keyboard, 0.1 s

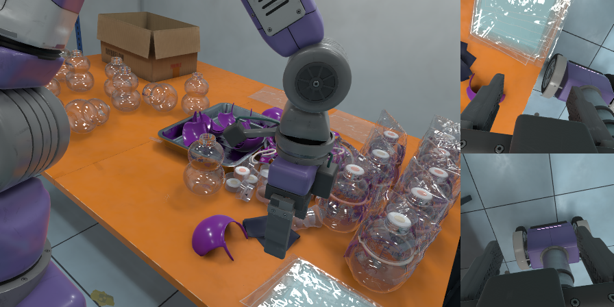R 53 356 -95, 0 100 0, -62 0 -78, 94. L 119 320 359, 6 100 0, -47 3 -88, 80. Camera 1290, 6 50 86, 99 -12 0

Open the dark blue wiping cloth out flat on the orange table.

L> d2 f12 w20 q3 l1 x40
